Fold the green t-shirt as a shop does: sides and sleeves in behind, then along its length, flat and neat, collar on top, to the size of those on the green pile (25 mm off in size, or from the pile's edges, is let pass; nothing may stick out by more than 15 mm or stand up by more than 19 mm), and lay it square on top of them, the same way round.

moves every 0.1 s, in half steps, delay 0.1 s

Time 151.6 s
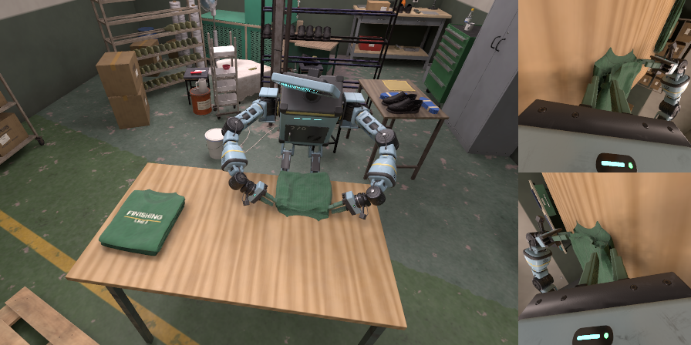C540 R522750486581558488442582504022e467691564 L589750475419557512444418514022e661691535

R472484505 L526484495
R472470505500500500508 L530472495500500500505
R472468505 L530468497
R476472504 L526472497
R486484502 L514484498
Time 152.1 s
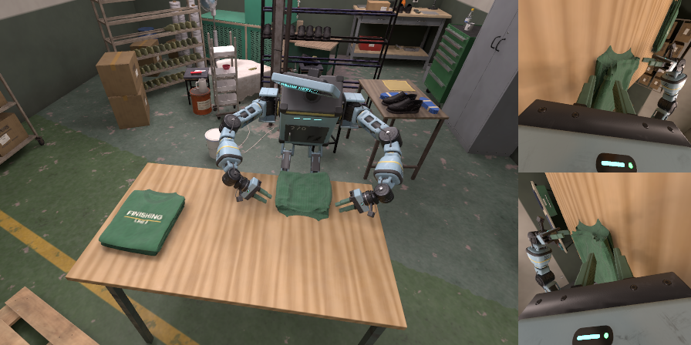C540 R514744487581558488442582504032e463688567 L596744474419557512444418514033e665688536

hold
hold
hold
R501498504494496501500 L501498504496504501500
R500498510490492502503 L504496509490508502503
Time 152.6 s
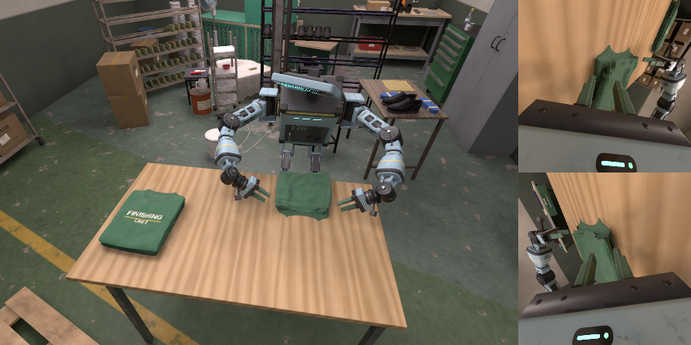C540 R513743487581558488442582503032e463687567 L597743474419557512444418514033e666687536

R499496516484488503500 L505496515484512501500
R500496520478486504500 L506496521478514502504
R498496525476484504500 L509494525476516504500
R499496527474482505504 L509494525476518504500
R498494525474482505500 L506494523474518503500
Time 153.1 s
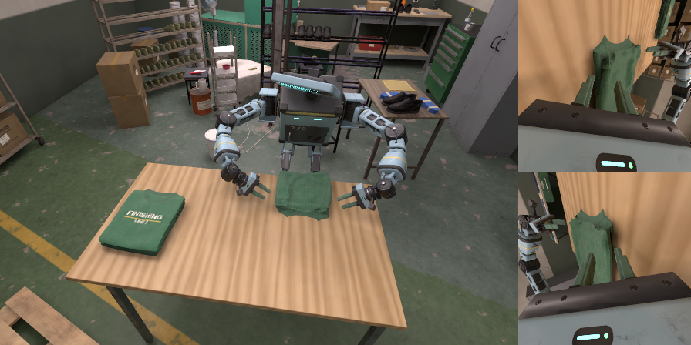C540 R513742493580558488441578481039e458686572 L599742479419558512449422536037e672685539

R498494525474482505500e481488520 L506496523474518503505
R498494525474482505500 L509496525476518502500
R499496527476482504505 L509496525476518502500
R498496525476482504500 L508492523476518502500
R498496525477482506500 L509494525476520502504
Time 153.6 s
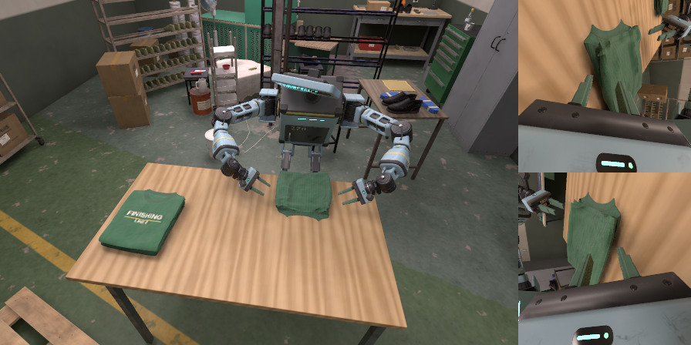C540 R512741500580559488443568453044e452684578 L601741486420559512459433562042e680684543

R498496525474482505500 L509496525476520504500
R501496526474482505504 L508496523476518504500
R499496527476482504500 L508496523476518502500
R498494525476480504500 L507494525474518503504e523492514
R498496525476480504500 L507496525476518502500
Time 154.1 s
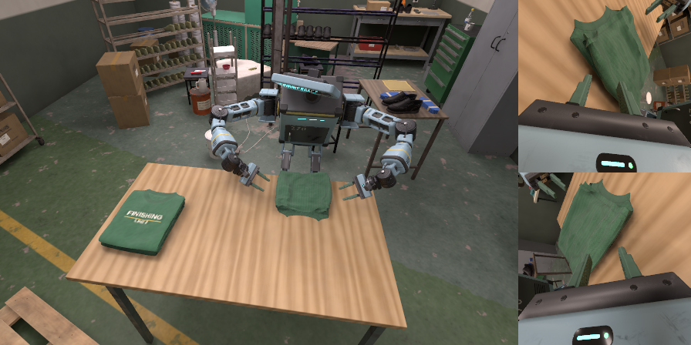C540 R512739507579559488451551429048e447685584 L604739492421560512474449582051e687684547

R499496527476482504504 L508496523476520502500
R499496527476482504500 L508496523476520504500
R498494525474482505500 L509494525476518504505
R498494525475482507500 L509494525476518502500
R499496527477482506505 L509494525476518502500
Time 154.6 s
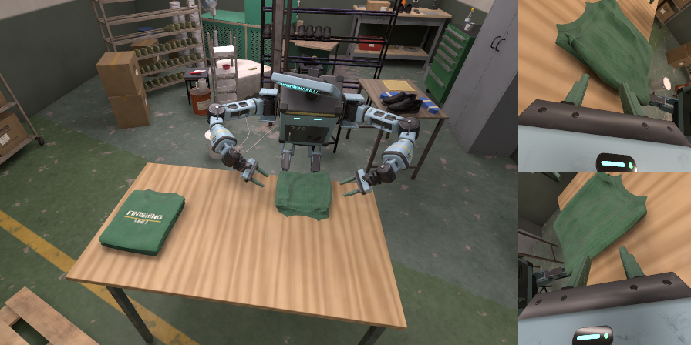C540 R511738514579560488464530412052e443685590 L606738499421560512491470595055e693684552

R498496525476480504500 L506496523476520502500
R498496525476480504500 L508496523476520502504
R500496524476482504500 L508494523476518504500
R500496522478484504500 L508494523478516504500
R499496518484486503500 L505498517484514501500
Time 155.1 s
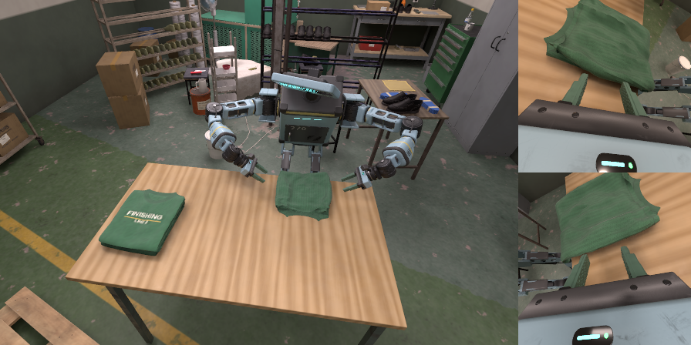C540 R511737520578561488478509403057e439686597 L608737505422561512507491599059e698685557

R498498513490490502503e494494509 L502498512488510500500
R499500506494496501500 Le505496503
hold
hold
hold
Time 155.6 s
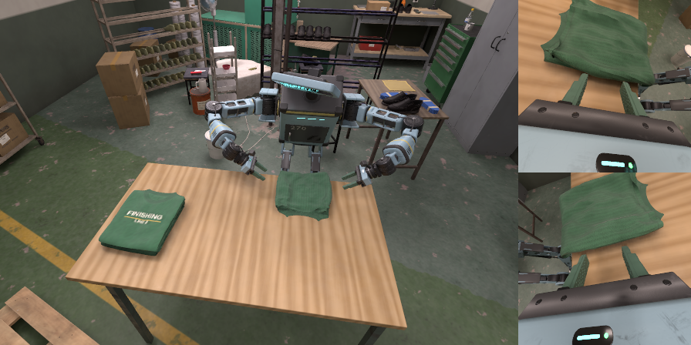C540 R511736523578561488485499401060e438685599 L609736508422562511515500599059e700684559

hold
hold
R501500504496496501500 L501500506496504501500
R502500510492492501503 L502500510492508501503
R503500518488490502500 L503500518488510502500
R504500524484488503503 L504500524482514501503
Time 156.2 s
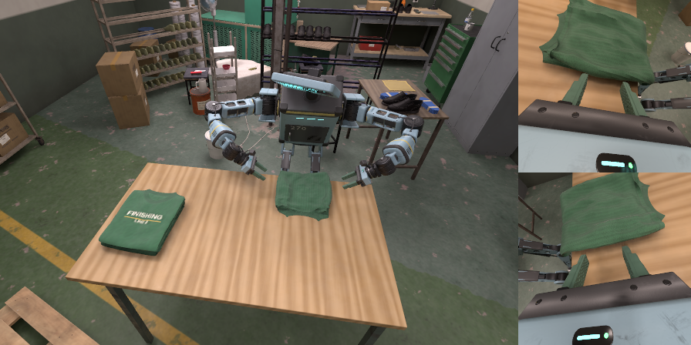C540 R511737524578562488488496401063e438686600 L609736509422562512518503598063e701685559

R505500526481484505500 L505502528480516502500
R505500528479482506500 L505502528478516502500
R505502528478482504500 L505502526478518502500
R505504528478482504505 L505500526478518502505
R503504526479482506500 L503502526480518502500
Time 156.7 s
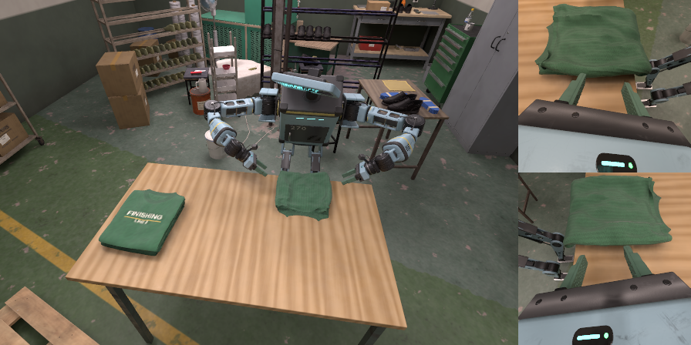C540 R512737531577563489503478403066e436687605 L610737516423563511532522592066e705686564

R504502524479482506500 L503504526480518502500e510500512
R504502524481484505500 L505504526478518502500e511498514
R505504526481482505504 L505504526478518502504
R504504524478482504500 L504504524480518502500
R506506523478482504500 L504504522480518502503
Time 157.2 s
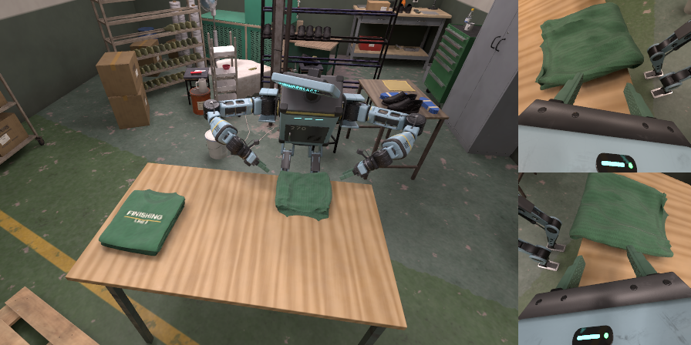C540 R513738538576564489521460411075e434689611 L611738523424564511546541579075e708687568

R506506523481482505500 L504504522478518502500
R504506522481482505504 L502506524478518502500
R504506522481482505500 L504508524480518500500
R504506522481482505500 L504506522480520500504
R504506522479482506500 L504506522480520502500
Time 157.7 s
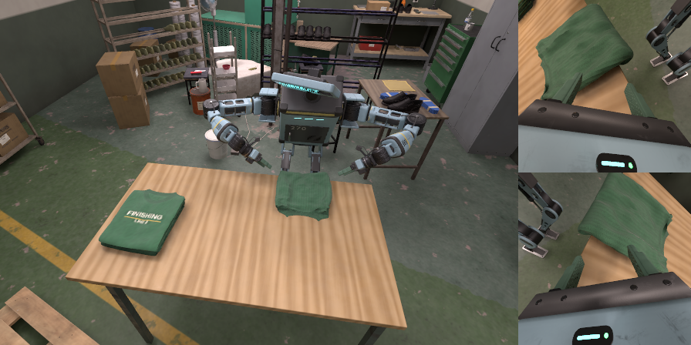C540 R515739544575566489538445426079e433690615 L612739529425566511558555560078e711689572

R506508521479480506504 L504508522480518502500
R505508519481482505500 L502508520480518502500
R505508519480482504500 L502510520480518502503
R505508519480480504500 L504510520480520502500
R505510519481480505503 L504510520478520500500
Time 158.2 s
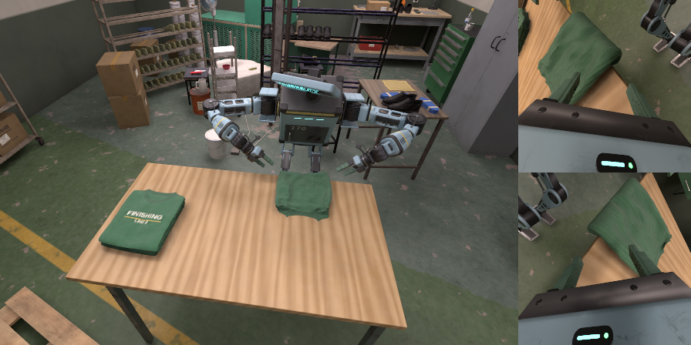C540 R516741550573567489552434446083e432691619 L613741535427567511566566537085e713690576

R505516517481482505500 L502516520478518500500
R505522517481482505500 L499522518480518502504
R505530517481480505500 L497530519482520501500
R507538517481480505503 L497538517482520499500
R507542515483482505500e501502496 L495540515480518500500e496502491
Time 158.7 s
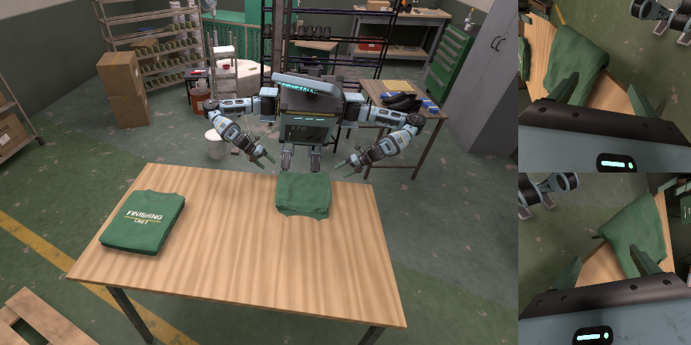C540 R518746555572569490564429470086e432693621 L613747540428569511570571510089e714692578

R508540513483484505500 L495540515482516501500
R506530509487488504500 L496530511488512500500
R503522508492492503500 L497522509492508499500
hold
R500504500 L500502500498502500500
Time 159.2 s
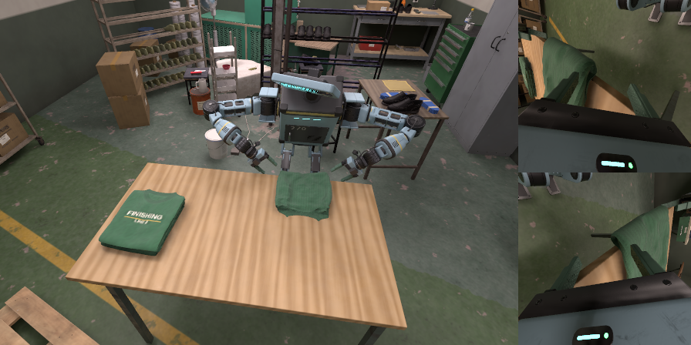C540 R519756558570570490570429489089e432694620 L612756544430571511570571490089e713694576

R500500500500500500500 L500500500
hold
R500500500
R504504499 L494502501
R510506500500500500504 L488506502500500500505
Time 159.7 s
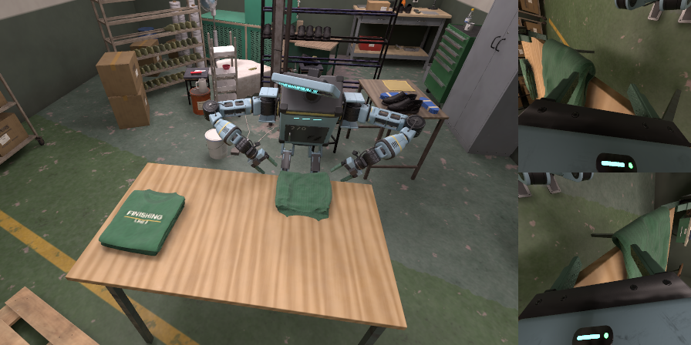C540 R520756558570571490570429490089e432694620 L612756544430571511570571489089e713694576

R518510499 L480510504
R524512498500500500503 L475512507502498498503
R530510497 L467510508
R534506496 L463506507
R536504496 L462502505
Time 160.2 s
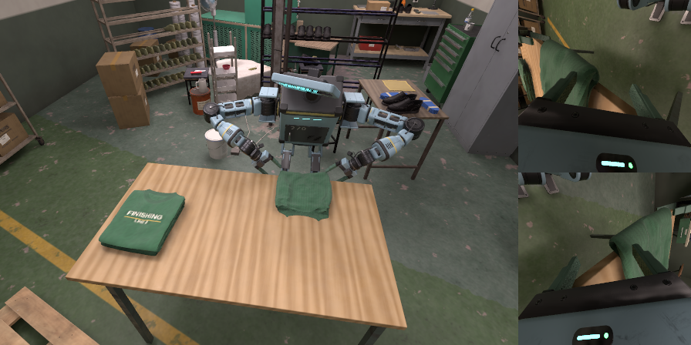C540 R526759557570571490570429490095e433695614 L605759546431571511570570490096e710694570

R538502495 L462500505
R538500495 L461500507e473490464
R537498493e513490459 L460500505
R535498494498502502500 L464498504
R531498494 L470498503
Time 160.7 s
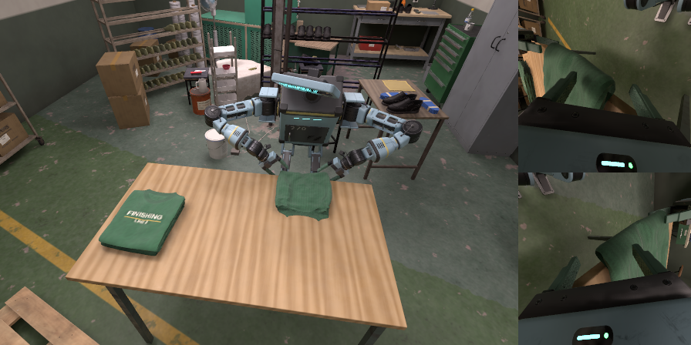C540 R535759556570570490570429490095e436694603 L595759547431571511570570490096e702693561

R524498496500500500500 L476498504
R516498497 L484498503
L492498501
R502500500
L500500500
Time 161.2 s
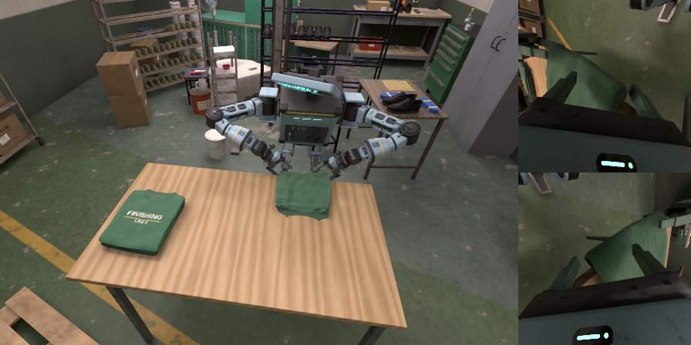C540 R541759555570571489570429490095e439693597 L589759548430571511570570490096e698692556

hold
R502500500
R506500499 L494502501
R510500498 L490502500
R511502496 L488502500498500502500
R511502496 L488502500
R508500499 L492500501
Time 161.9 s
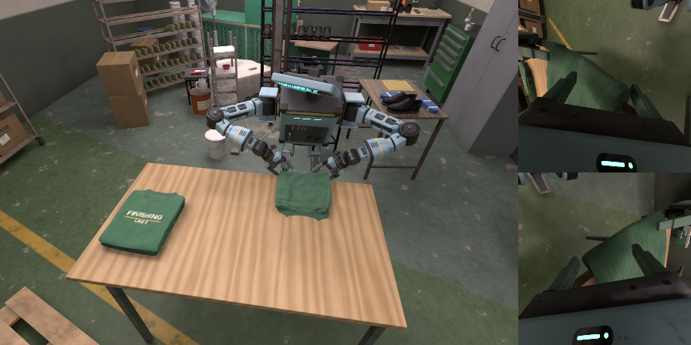C540 R543759555570571489570429490095e440694595 L587759548430571510570571489096e697693555

hold
hold
R500500500500500500494 L500500500500500500494
R500498500
R500498500500500500494 L500500500500500500494
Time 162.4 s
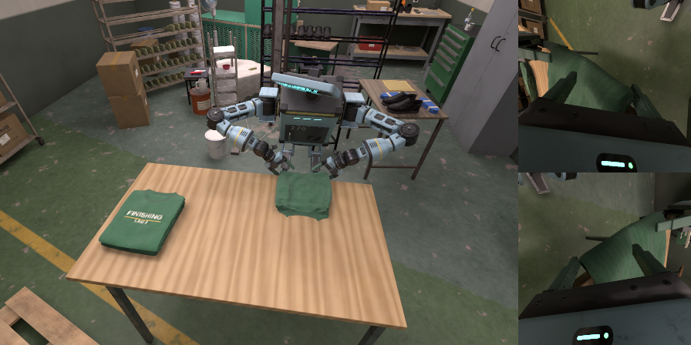C540 R544759554570571489570429490094e441694594 L586759548430570510570571489092e696693554

R500500500500500500494
R500500500 L500498500500500500494
R500500500500500500494
L500500500500500500496
hold
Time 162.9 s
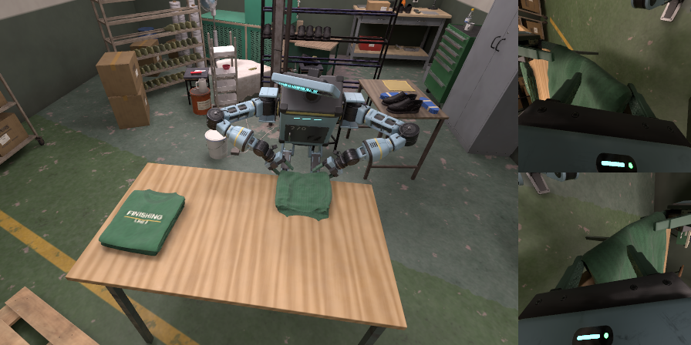C540 R544759554570571489570429490077e441694594 L586759548430570510570571489080e696693554

R500500500500500500494 L500500500500500500494
hold
R500498500500500500494 L500498500500500500494
hold
R500500500500500500494 L500500500500500500494
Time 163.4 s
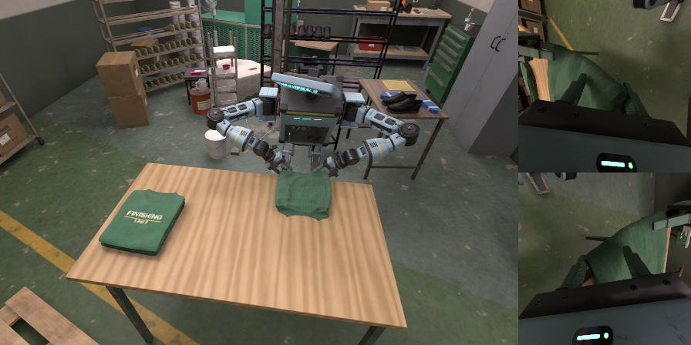C540 R544758554570571489570429490065e441693594 L586759548430570510570571489064e696693554

hold
R500500500500500500494 L500500500500500500494
hold
R500498500500500500494 L500498500500500500494
hold
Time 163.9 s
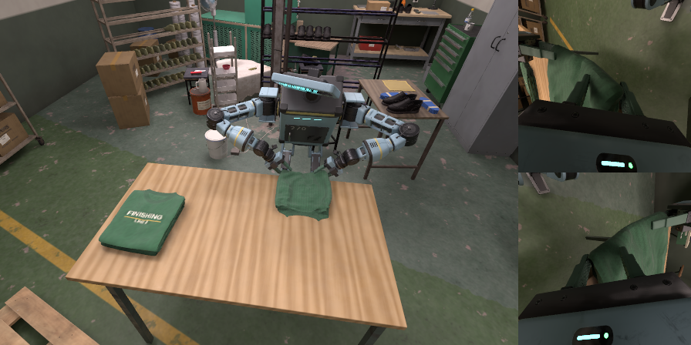C540 R544758554570571489570429490053e440693594 L586759548430570510570571489052e696693554

R500500500500500500494 L500500500500500500494
hold
R500500500500500500494 L500500500500500500495
hold
hold
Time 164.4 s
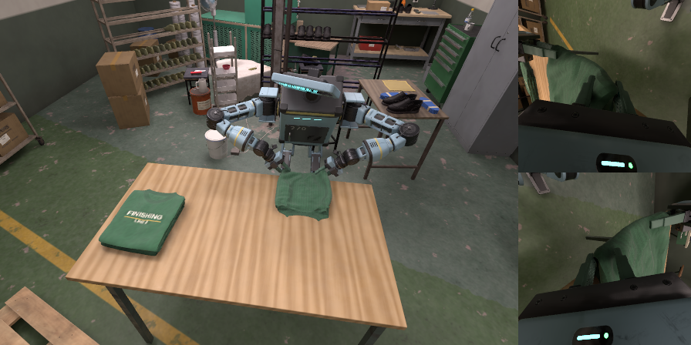C540 R544758554570571489570430489035e440693594 L586758548430570510570571489035e696692554

hold
R500500500500500500494 L500500500500500500494
hold
R500498500500500500494 L500500500500500500494
hold
R502500500500500500495 L500500500500500500495
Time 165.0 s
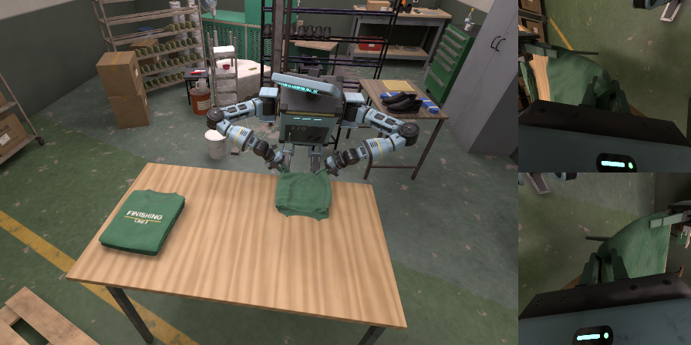C540 R544758555570571489570430489023e440693594 L586758548430570510570571489023e696692554

hold
hold
R500500500500500500494 L500500500500500500494
hold
R500498500500500500496 L500498500500500500496
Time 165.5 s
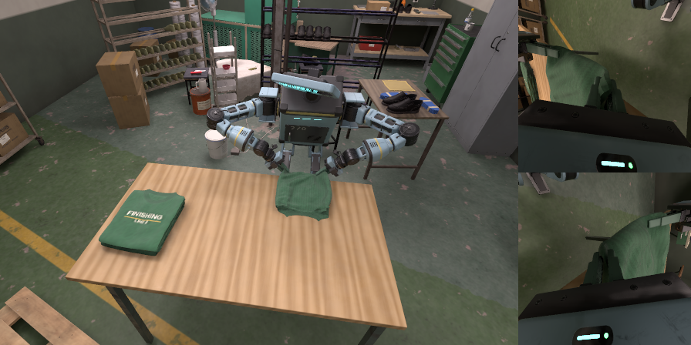C540 R544758554570571489570430489012e441693594 L586758548430570510570571489013e696692554

hold
R500500500500500498497 L500500500500500500497
hold
hold
hold
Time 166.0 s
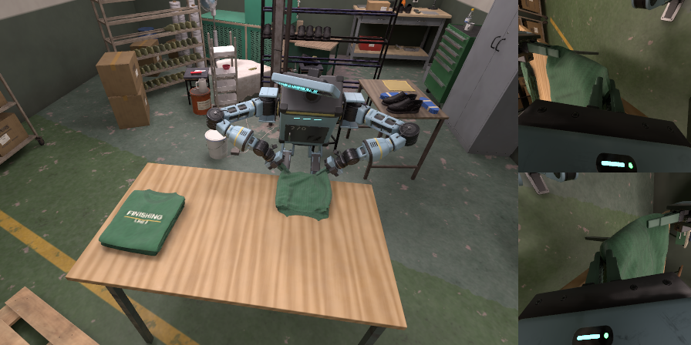C540 R544758555570570489570429490008e440694594 L586758548430570510569571489009e696692554

L502500500500500500497
L502500500500500500504
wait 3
R500498500502502500500 L500498500502498500500
R500494500504504497500 L500496500504496501500
R500492500505506495500 L500492500509494503500
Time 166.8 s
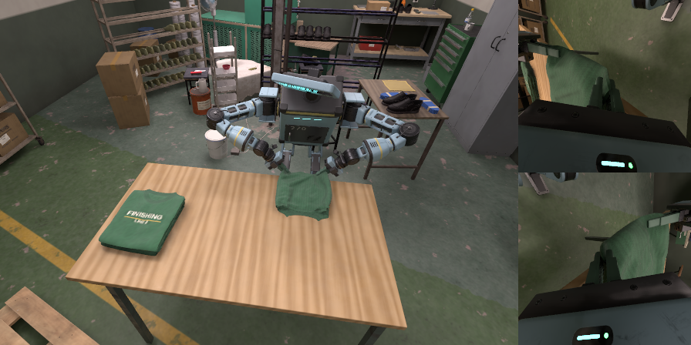C540 R544758555570570489570429489008e440693594 L586758548429570510569571490008e696692554

R498490500509508492500 L500490502511492504500
R498486502510512490500 L500486502513490506500
R500484502512514490500 L500482502516488507500
R500480502514514487500 L500478502518486507500
R500476500516514485500 L501478504520484509500
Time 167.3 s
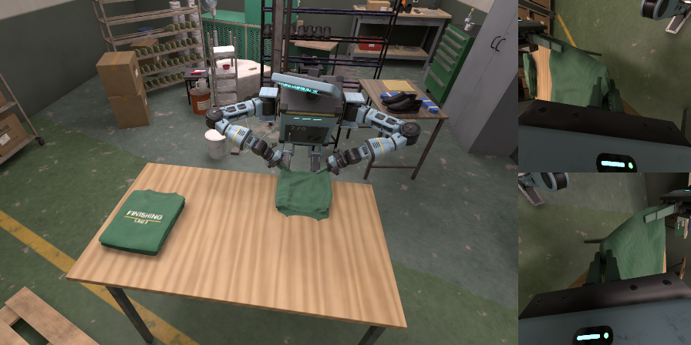C540 R544755555574566489563426476007e439694597 L586755548426566512567575503008e699693557

R500476502516514485500 L501476504520486509500
R498476502516514485500 L502474502520486511500
R498474502518514485500 L502474500520486511500
R500472502518514485500 L500472502520486511500
R500472502517514483500 L500472502522486508500
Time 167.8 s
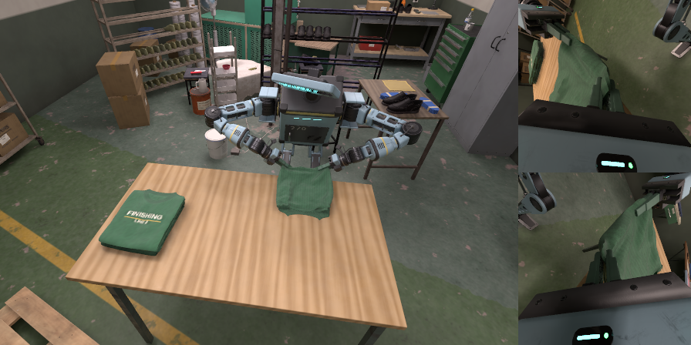C540 R544748555581557488548423457007e436695603 L587748549419557513558577527008e703695561

R500474502517512483500 L500472502522488510500e513498514
R500472500517512483500 L500472502522488510500e511502514
R500470500518512485500 L502472500520488511500e511506516
R498472502517512483497 L500472502522488510500e511512516
R500470502515510483500 L500470502523490512500e511512516
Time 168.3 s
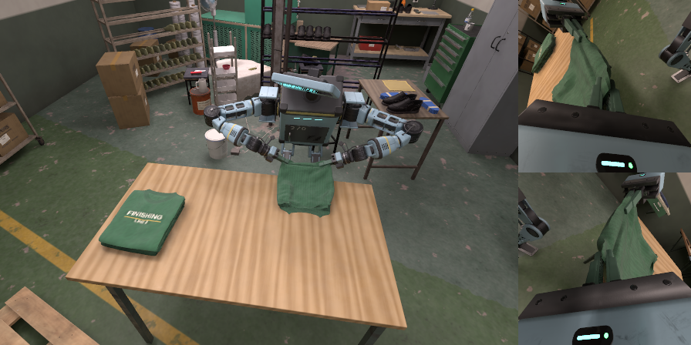C540 R544740556588546486530426440007e435696608 L587740549412546513546574548008e706696565

R500470502517510483500 L500468502521490513500
R500468502517510483500 L502468500521490513500
R498468502517510483500 L500468500523490512500
R498466500517510483500 L500466500522490510500
R500464500517508481500 L500464502522492510500
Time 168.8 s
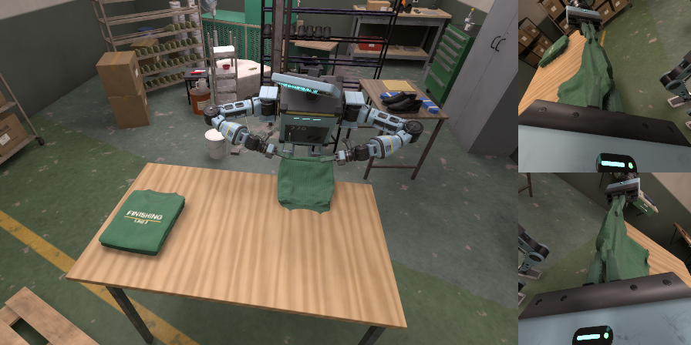C540 R544732556593534484512434426007e434698613 L587732550407533513533567567008e709698570

R500462502519508480500 L502462502524492512500
R500458502519508482500 L500460502524492512500
R500454502519506482500 L500456502523492512500
R500450502519506482500 L500450502524492510500
R498446502519506482500 L500446500524494510500
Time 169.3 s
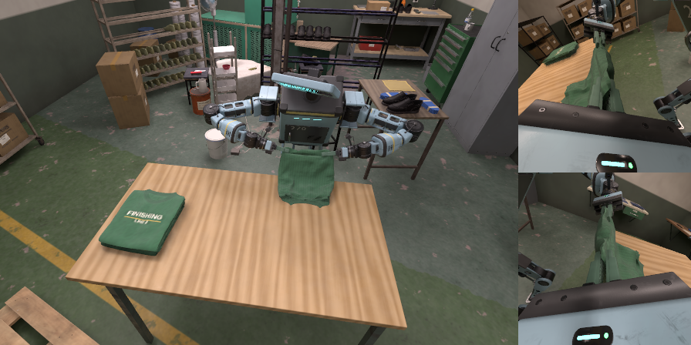C540 R544720556596521482496447415007e433698617 L587721550403521512521553582008e711699573

R498440502519506482500e496484513 L498440500523494512500
R498434502519506482500 L498434502523494512500
R498430502517504483500 L498430502522496510500e505480505
R496430503518504485500 L498428502522496510500
R496430501516504485500 L496430503522496508500
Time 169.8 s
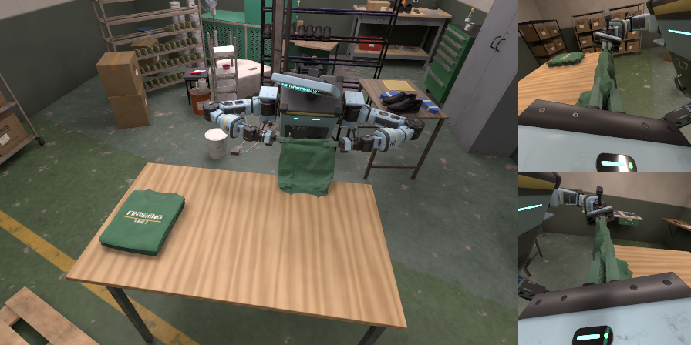C540 R544703557598508480484465408006e432695620 L587703551401508510513535593008e712696575

R496430503516504487500 L496430503520498509500
R496430503516502489500 L496430503518498507500
R495430505515502491500 L494432503517498503500
R489432506513502494500 L491434504516498501500
R483436507513502496500 L485434505514498500500
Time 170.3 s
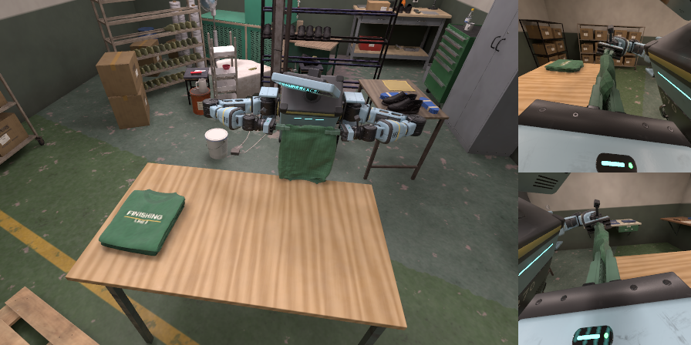C540 R543684558598501478479482404006e432691622 L586684552400501509509518598008e712690575

R475438509513502496500 L475438509512498500500
R468442512513502496500 L466444512512498500500e480448477
R460446513511500496500 L460448513512498500500
R456450516509500496500 L458450514510498500500
R458456514508502497500 L459456511508498501500
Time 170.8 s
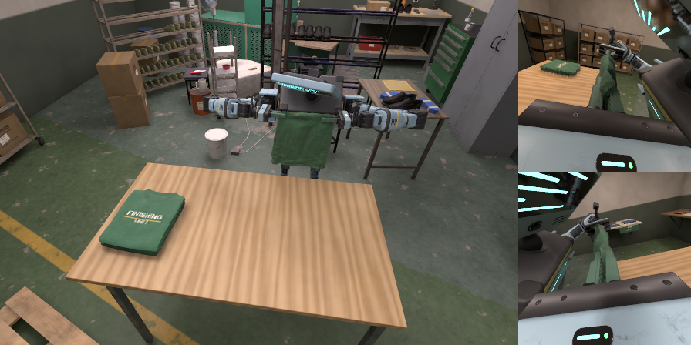C540 R535668561597500477477494403006e431688629 L578668555400501508508506600008e707678569

R462464513506500499500 L461464511506498499500
R465470510504500499500 L465470510506498499500
R471476509504500497500 L471476509
R479482508 L481482507502500502500
R487488504502500500500 L487488504
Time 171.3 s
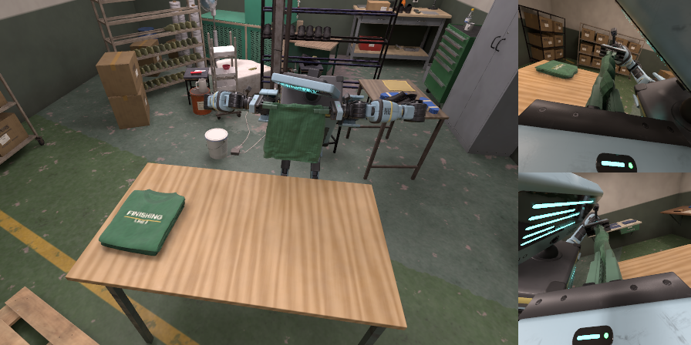C540 R525658564597500476476500403006e431689636 L568658558400501506506501600008e699666563

R494494501 L494494501
R498498500
hold
L500500500502500500500
hold
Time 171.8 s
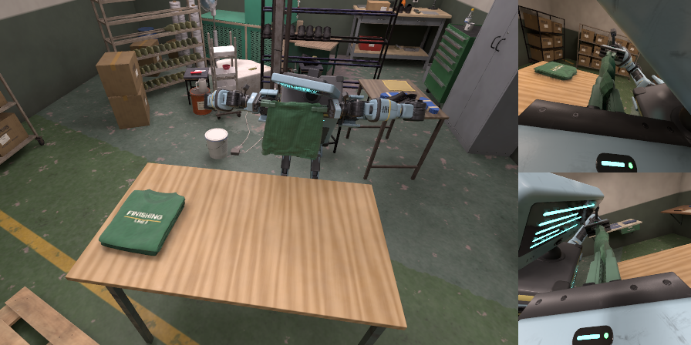C540 R523656565597500476476500403006e431689637 L566657558400500507507500600008e697664562

hold
hold
hold
hold
hold
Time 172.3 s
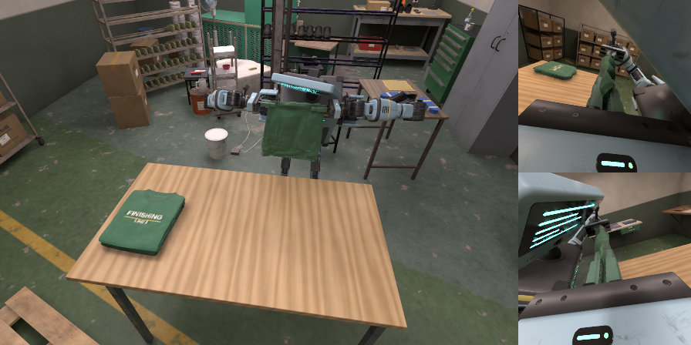C540 R523656565597500476476500403006e431689637 L566657558400500507507500600008e697664562

hold
hold
hold
hold
hold
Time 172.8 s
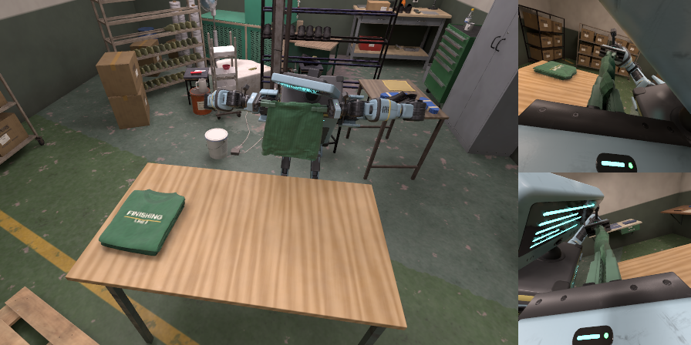C540 R523656565597500476476500403006e431689637 L566657558400500507507500600008e697664562

hold
hold
hold
hold
hold
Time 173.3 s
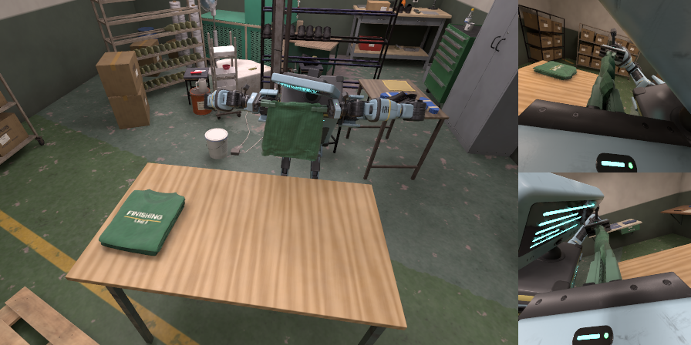C540 R523656565597500476476500403006e431689637 L566657558400500507507500600008e697664562

B500499500
B501497500
B502495500
B504492500
B505490500
